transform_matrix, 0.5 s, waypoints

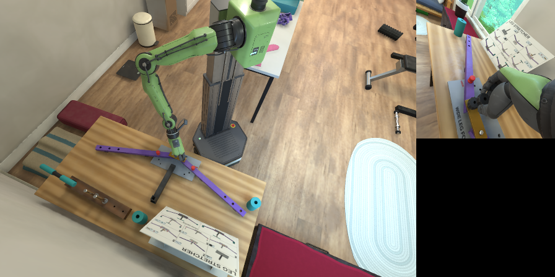R 276 -475 110, 0 -1 -100, 99 -12 0, 24, tips 15 26 124, 24 65 125, 7 65 125, -11 43 56. Base. Camera 731 -581 1139, -41 25 -88, 43 90 5
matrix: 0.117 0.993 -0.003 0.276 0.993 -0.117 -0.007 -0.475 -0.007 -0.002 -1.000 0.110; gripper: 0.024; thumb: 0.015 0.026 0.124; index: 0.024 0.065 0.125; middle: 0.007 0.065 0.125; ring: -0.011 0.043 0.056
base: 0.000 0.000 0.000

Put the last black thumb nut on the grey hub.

matrix: 0.071 0.997 -0.023 0.227 0.997 -0.071 0.013 -0.515 0.011 -0.024 -1.000 0.083; gripper: 0.009; thumb: 0.020 0.059 0.111; index: 0.021 0.049 0.120; middle: 0.006 0.049 0.118
